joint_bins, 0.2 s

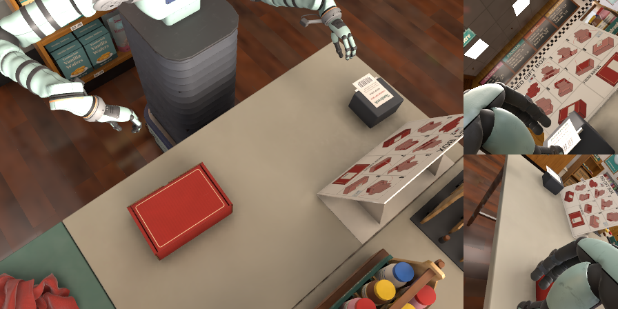R joints -26 74 33 123 128 -80 -19, 310 -388 188, 0 0 -100, 57 82 0, 26, tips 13 20 105, 18 59 105, 3 58 105. L joints 0 13 16 124 51 -56 -3, 479 311 136, 61 -10 -79, -78 12 -61, 24, tips 13 -21 104, 18 -57 105, 4 -58 105. Torso joints 254. Base. Camera 908 -504 1123, -34 28 -90, 62 78 1

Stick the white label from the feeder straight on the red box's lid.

128 128 128 127 128 128 128 81 128 128 128 128 128 128 128 128 128 128 128 128 128 128 128 128 75 128 128 128 128 128 128 128 128 128 128 123 148 129
